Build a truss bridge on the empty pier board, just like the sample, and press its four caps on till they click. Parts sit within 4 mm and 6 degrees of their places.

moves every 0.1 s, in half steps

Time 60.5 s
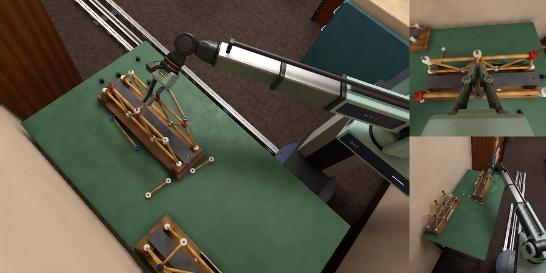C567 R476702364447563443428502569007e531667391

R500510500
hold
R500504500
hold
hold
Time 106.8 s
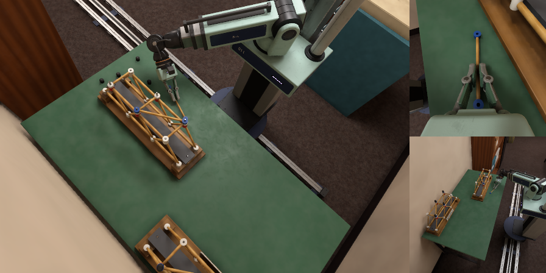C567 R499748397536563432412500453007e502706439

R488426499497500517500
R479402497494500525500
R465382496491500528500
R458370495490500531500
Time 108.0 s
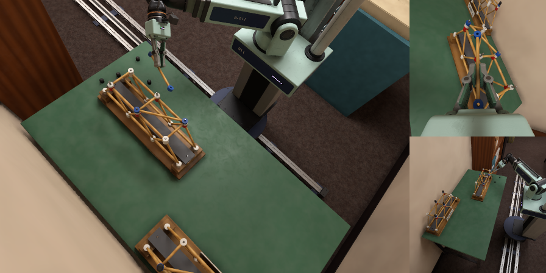C567 R483688395508542410423445468007e504668448

R381424476425556515500
R366444472430568506500
R360462463438576494500
R362476458444580484500
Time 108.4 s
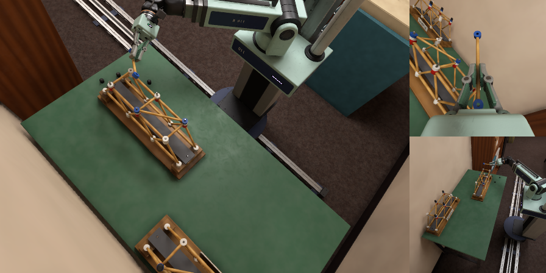C567 R464677390475504403424438517007e503676447

R374488446451582474500
R389496437454582468500
R417500430460578461500
R444502431466570460500
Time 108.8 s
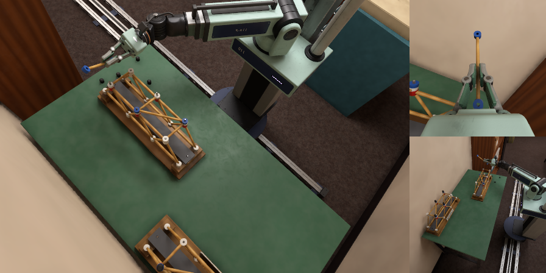C567 R445675381436487424434460563007e506682430

R472502440475558461500
R492502449480546465500
R505498458483540468500
R512496464484536470500
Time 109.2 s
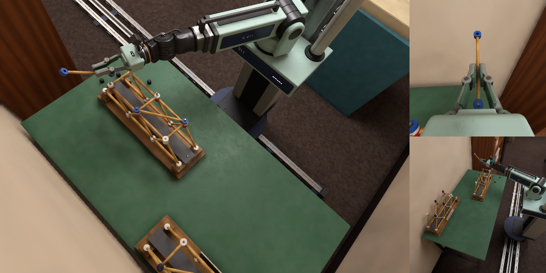C567 R442675372415494448449482584007e512679412

R522494468487538466500
R535496471486540460500
R555500481486548451500
R574508494487554442500
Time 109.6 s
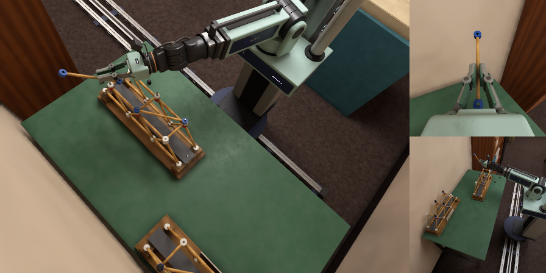C567 R445674367407507465464496593007e520671399

R593524516489558434500
R605542535492560431500
R600562544500556434500
R586572542505548440500
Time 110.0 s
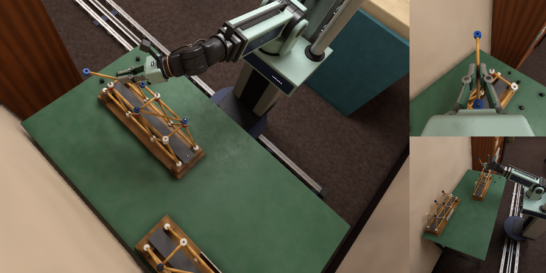C567 R460678370408539493496509600007e531660389

R556574531509534452500
R530568517510522465500
R512554508508512479500
R503536501506506489500
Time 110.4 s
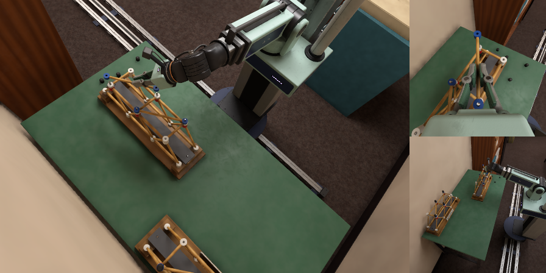C567 R469690374422561513517502599007e531661385

R500520500
hold
hold
hold
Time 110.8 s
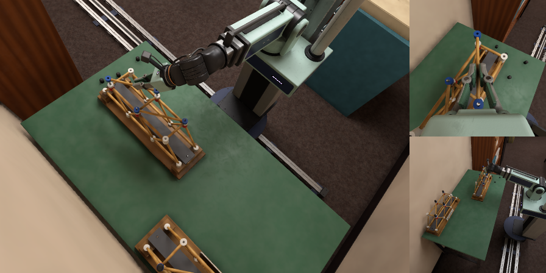C567 R469693374424563514518500598007e530662384

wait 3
R500502500
R500506500
R500510500
R498512501499500498500
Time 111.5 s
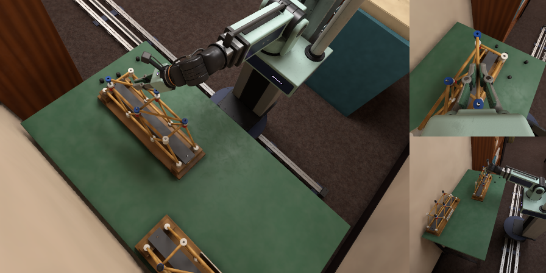C567 R469694374423563514518500598007e530663384

R498514501
R500514500
R500514500
R500514500
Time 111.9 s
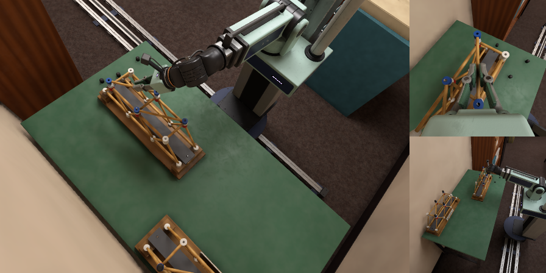C567 R469696375424563514518500598007e529664384

R500514500
R500514500
R500514500
R500514500
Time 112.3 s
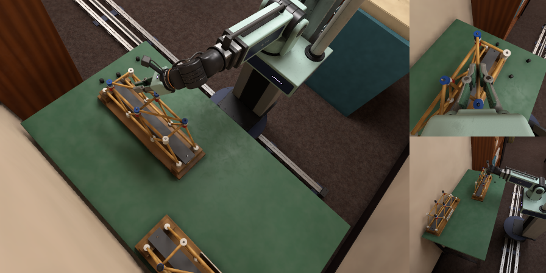C567 R469698375424563514518500598007e529666384

R500512500
hold
hold
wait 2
R500500500500500500519
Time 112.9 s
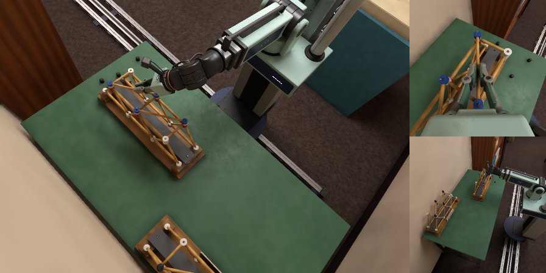C567 R469700375424563514518500598007e529667384

hold
hold
hold
hold
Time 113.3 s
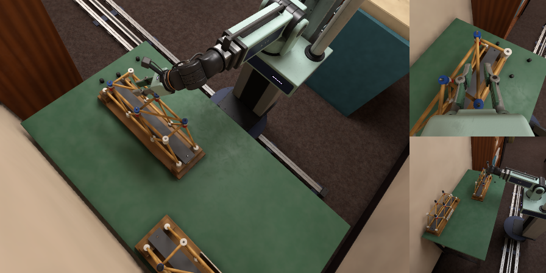C567 R469700375424563514518500598026e529667384

hold
R499492503498500505500
R494474507495498513500
R476458509493496528500
R441448510492492545500
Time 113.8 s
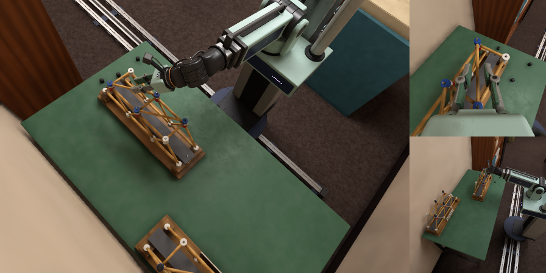C567 R468697375420559512517503598026e531667386

R407450512495486562500
R380454522498480572500
R374460536500472571500
R376464555503464565500
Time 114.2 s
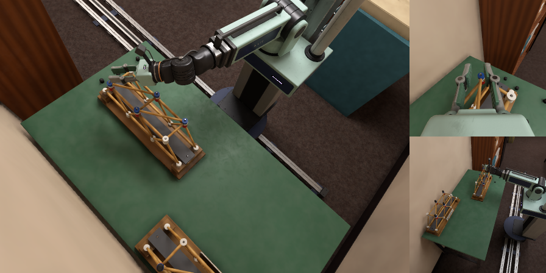C567 R450689379404527503506510599026e524675393

R390470573508460551500
R409474584513458538500
R431480585515462524500
R450488578515468513500
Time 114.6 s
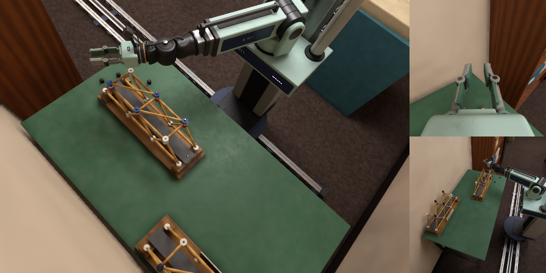C567 R434684391402503482482504598026e513682412

R466490569512476508500
R475490560512480503500
R482494552513482499500
R488498550513484494500
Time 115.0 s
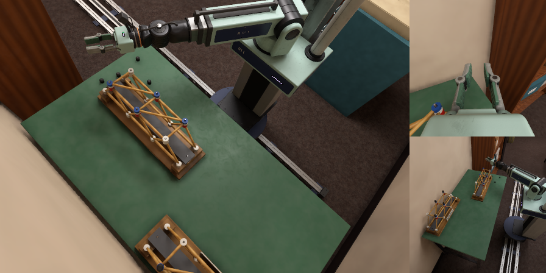C567 R429682402405502468468495595026e507681426

R491502546512486492500
R494514554516486486500
R501536570522482477500
R510566579526480466500
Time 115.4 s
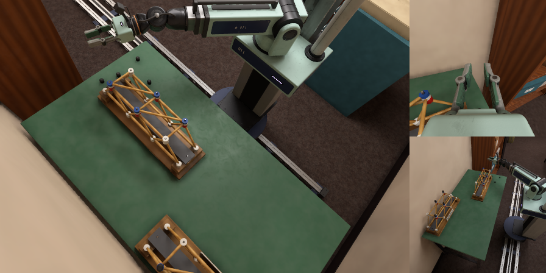C567 R428685411409514460459489591026e505678436

R520600577525482458500
R527626558521488455500
R530640541516492458500
R532644527511496462500
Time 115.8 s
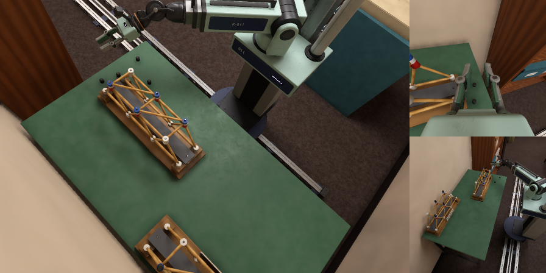C567 R432705421418538457450490586026e504681446

R535646519508496465500
R532640512505498469500
R523630507504498472500
R513612505504500476500
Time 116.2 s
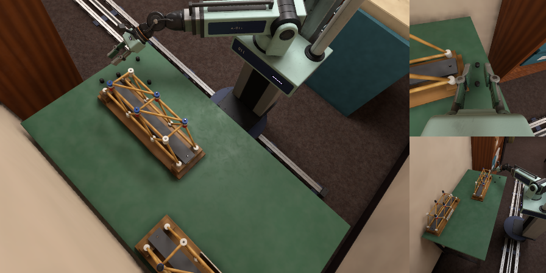C567 R437727423427552457448496585026e504692448

R506592504502500481500
R503568501502500486500
R503546501
R502528499
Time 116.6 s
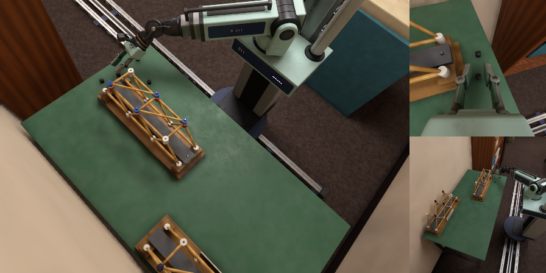C567 R437738423431558458447499585026e501700448

R500514500501500497500
R500504500
hold
hold
hold
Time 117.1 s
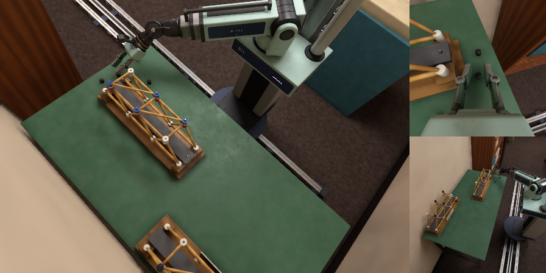C567 R437739423431559458447499585026e501701448

R500516500
R500530500
R500542500
R500542500
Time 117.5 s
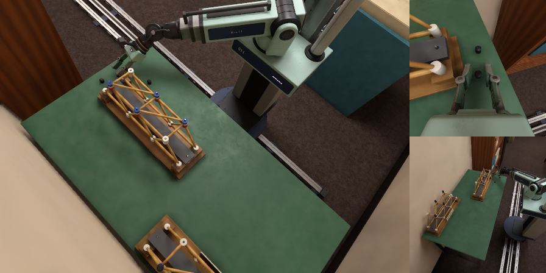C567 R437744423431559458447499585026e501704448

R500534500
R500526500
R500516500
R500510500
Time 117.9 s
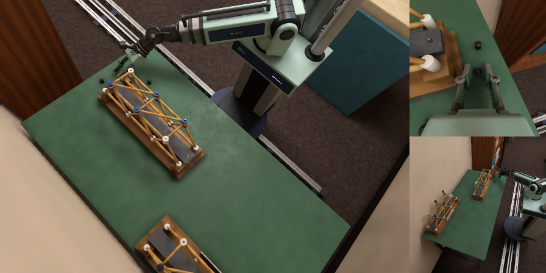C567 R437748423431559458447499585026e501708448

hold
hold
hold
R500500500499500498474
hold
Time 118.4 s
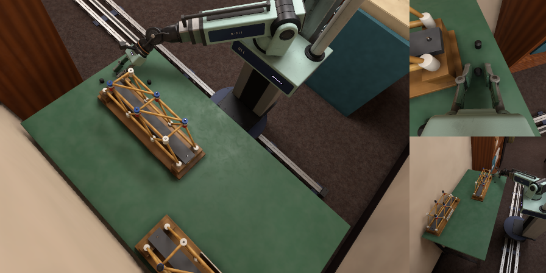C567 R437748423431559458447500585024e501708448

hold
hold
R500498500
R500480500
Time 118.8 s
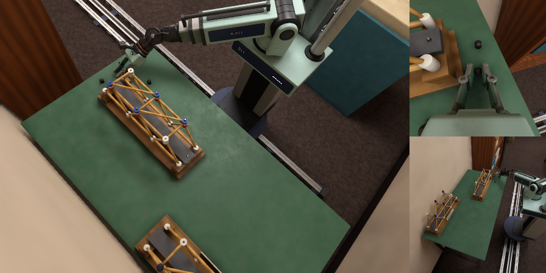C567 R437748423431559458447500585017e500708448

R499458498
R501428493
R501404484500498500500
R505386467499494503500
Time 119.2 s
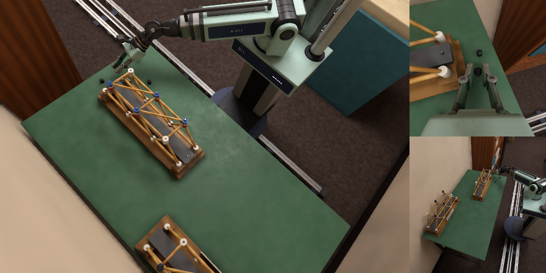C567 R437736421432560457447500585017e501700447

R508380450499490503500
R510382431498488501500
R511388420500486500500
R513394408500484500500
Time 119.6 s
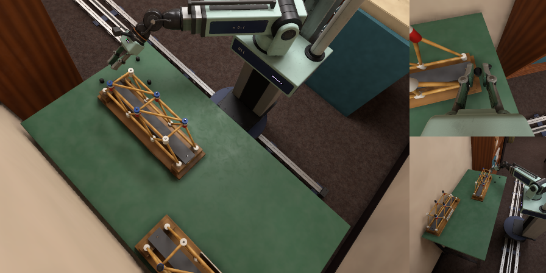C567 R439718411435559453442500581017e501685442

R514398401498482501500
R516402396498480501500
R515406394498480501500
R514414401498482501500
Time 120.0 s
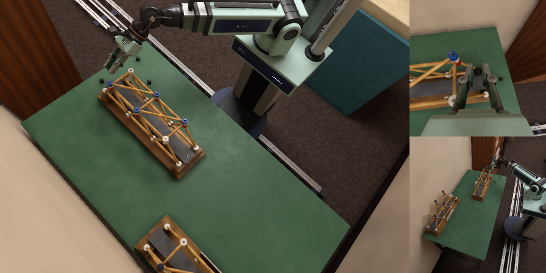C567 R442702394440559447433500575017e500672431

R513422410498484501500
R512440426498486501500
R510458440500488500500
R506482460
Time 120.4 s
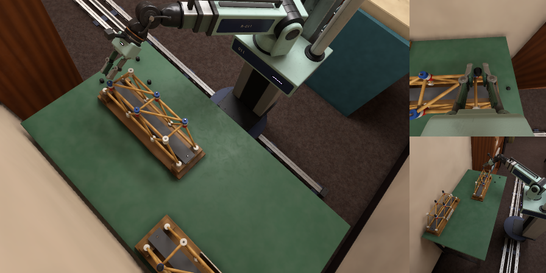C567 R444692382444559442428500570017e499663423

R502498479
R500506491
hold
hold
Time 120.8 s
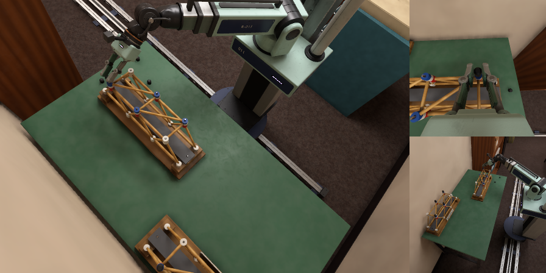C567 R444693380444559442427500569017e499663421

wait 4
R500502500
R500504500
R500508500
R500510500
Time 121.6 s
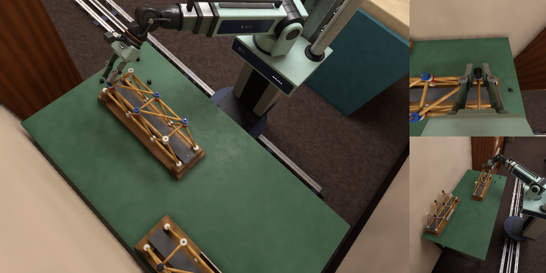C567 R444693380444559442427500569017e499663421

R500512500
R500512500
R500510500
R500510500
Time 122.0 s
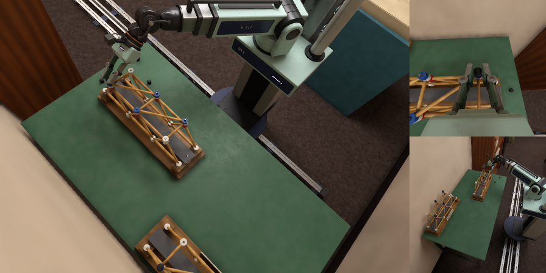C567 R444695380444559442427500569017e499665421

R500510500
R502512499
R502512499
R500512500
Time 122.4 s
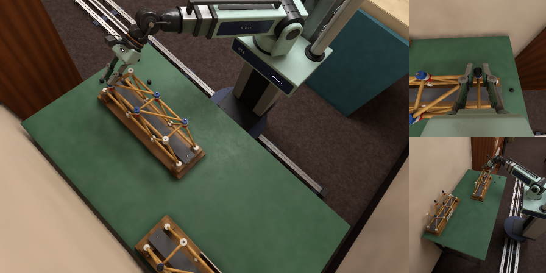C567 R444697380444559442428500569017e499666421

R500512500
R499514498
R499518498
R499520498
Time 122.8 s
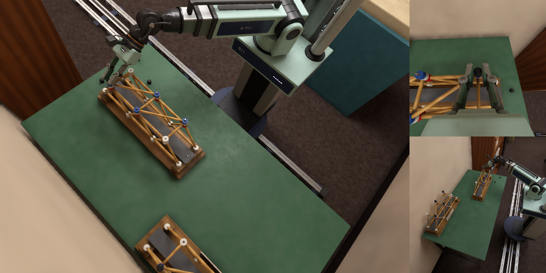C567 R444697381444558441428499569017e499667421

R499502498500500500500
hold
hold
hold
hold
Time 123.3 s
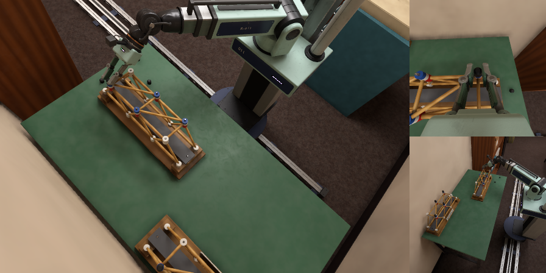C567 R444697380443558441428499569017e499667421

hold
R500502500500500500517
hold
hold
hold
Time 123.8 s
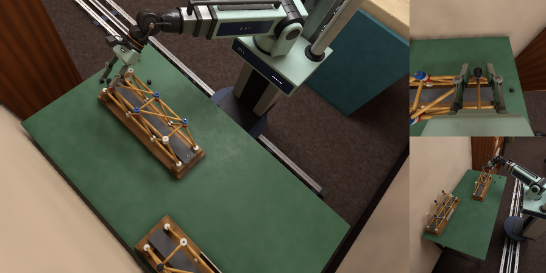C567 R444697380444558441428499569034e499667421

R500496500
R498478501
R497460503
R487446519
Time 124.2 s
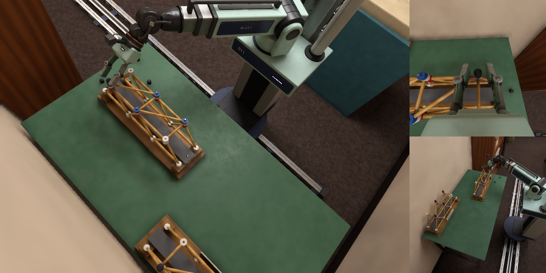C567 R443695381444558441428500569034e499665421

R476452538
R462498557
R454550567
R449592572498500501500
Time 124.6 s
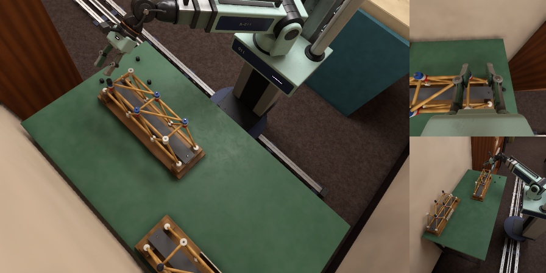C567 R439692388444558441428499569034e495663427

R449612572
R451618571498500501500
R453622570
R454622567
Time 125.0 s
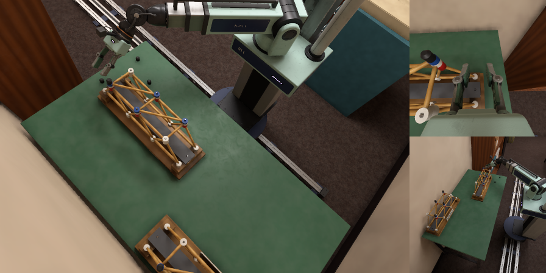C567 R430711399443557440427500569034e487679437

R456622567499500503500
R460614561
R463602554
R471584542
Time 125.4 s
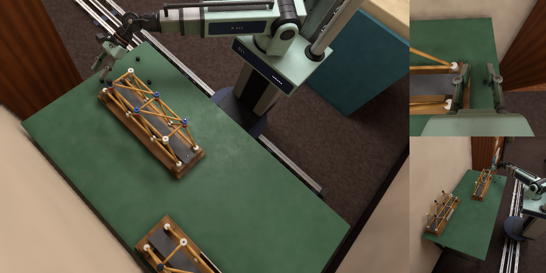C567 R423729409443556440427500569034e481695445

R479568532
R489548518
R493532510
R497516503
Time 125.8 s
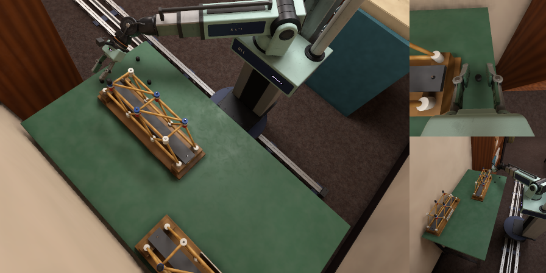C567 R421739413443556440427499569034e478703449

hold
hold
hold
hold
R503516501501500497500
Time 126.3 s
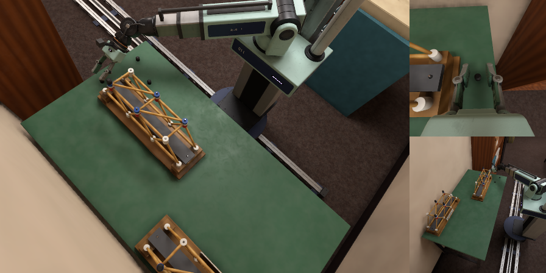C567 R420740414443556440427499569034e478703449

R504530500
R504540500501500497500
R502542499
R502534499
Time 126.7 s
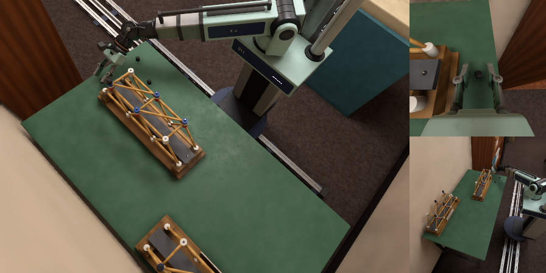C567 R421744414443557440427500569034e478707448

R500526500
R500516500
R500510500
hold
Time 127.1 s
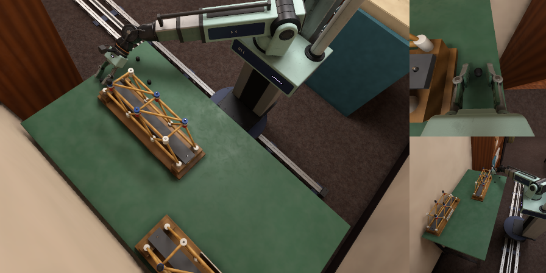C567 R421748413443557440427500569034e477710448

hold
hold
R500500500500500500466
hold
hold
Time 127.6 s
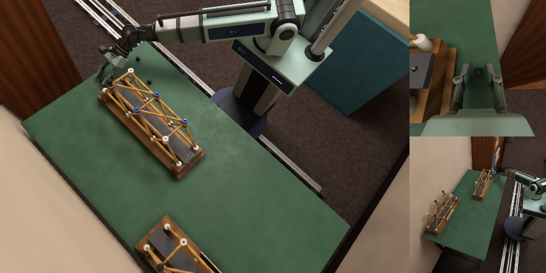C567 R421749413443557440427500569033e477710448

hold
hold
hold
R500496500
R500480500
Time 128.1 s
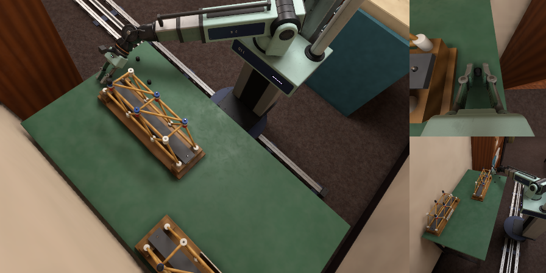C567 R421748413443557440427500569017e478710448

R500456500
R500424500
R502398499
R503378497
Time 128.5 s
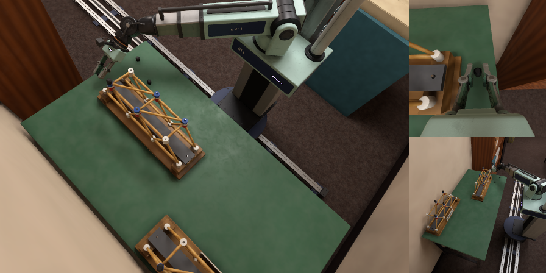C567 R421736413444557440427500569017e478702448

R504364494500498500500
R507358490
R510356489
R516356482498498501500
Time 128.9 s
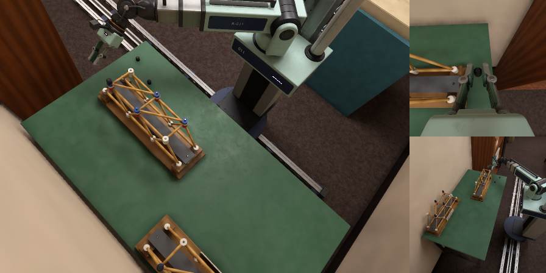C567 R422716412444558440427500568017e479683447

R521360473498496501500
R534368458498494501500
R546380441498492501500
R565406421500490500500
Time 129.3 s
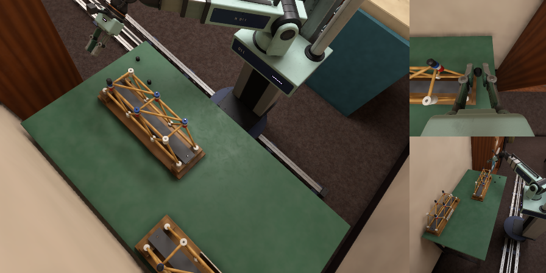C567 R428692405446557438425500566017e482665443

R577436405500488500500
R587468394498486501500
R592490389498484501500
R594508388498484501500
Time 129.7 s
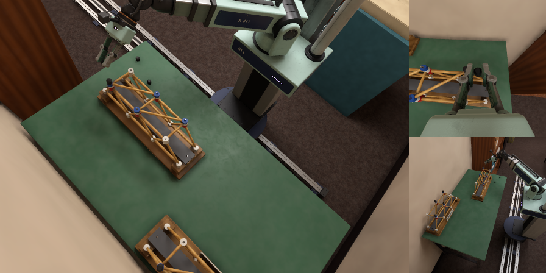C567 R442687388451557434420500560017e493659432

R593518387500484500500
R593524387500484500500
R592526389500484500500
R585520399500486500500
